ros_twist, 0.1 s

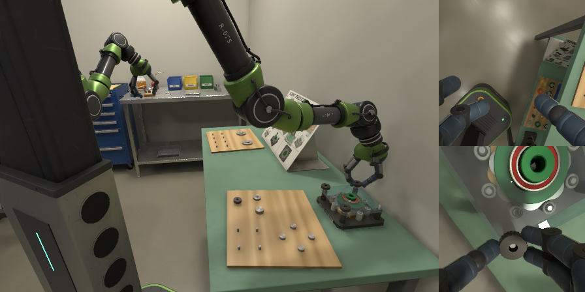R 446 -637 76, -1 11 -99, -13 98 11, 20, tips 0 -19 145, 12 18 146, -12 18 146. L 512 279 307, 18 3 -98, 66 -75 10, 57, tips 0 31 145, 12 -57 147, -12 -29 147. Base. Camera -345 -508 515, 82 40 -41, 42 -91 -3

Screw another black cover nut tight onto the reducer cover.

right_twist: {linear: {x: 0.000, y: 0.000, z: 0.000}, angular: {x: 0.02, y: -0.01, z: -1.90}}
right_gripper: {position: 0.005}
right_thumb: {thumb_x: 0.000, thumb_y: 0.012, thumb_z: 0.002}
right_index: {index_x: 0.000, index_y: 0.000, index_z: 0.000}
right_middle: {middle_x: 0.000, middle_y: 0.000, middle_z: 0.000}
left_twist: {linear: {x: 0.000, y: 0.000, z: 0.000}, angular: {x: 0.00, y: 0.00, z: 0.00}}
left_gripper: {position: 0.057}
left_thumb: {thumb_x: 0.000, thumb_y: 0.000, thumb_z: 0.000}
left_index: {index_x: 0.000, index_y: 0.000, index_z: 0.000}
left_middle: {middle_x: 0.000, middle_y: 0.000, middle_z: 0.000}
cmd_vel: {linear: {x: 0.000, y: 0.000}, angular: {z: 0.00}}
